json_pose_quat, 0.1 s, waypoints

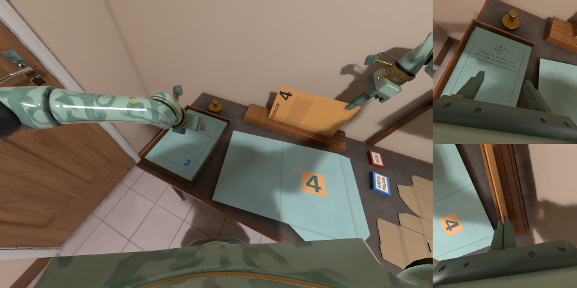R 561 -535 213, 13 23 -96, 87 -50 -1, 0. L 546 71 157, 53 -22 -82, -38 -93 1, 81. Base. Head -3 54. Camera 151 -4 572, 58 -3 -81, -5 -100 0
{"right": {"position": [0.561, -0.535, 0.213], "rotation": [0.070, -0.858, -0.495, -0.115], "gripper": 0.000}, "left": {"position": [0.546, 0.071, 0.157], "rotation": [0.062, 0.936, -0.181, 0.295], "gripper": 0.081}, "base": [0.000, 0.000, 0.000], "head": [-0.051, 0.949]}

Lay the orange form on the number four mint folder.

{"right": {"position": [0.560, -0.535, 0.214], "rotation": [0.066, -0.858, -0.496, -0.116]}, "left": {"position": [0.545, 0.071, 0.156], "rotation": [0.061, 0.935, -0.184, 0.297]}, "head": [-0.054, 0.947]}
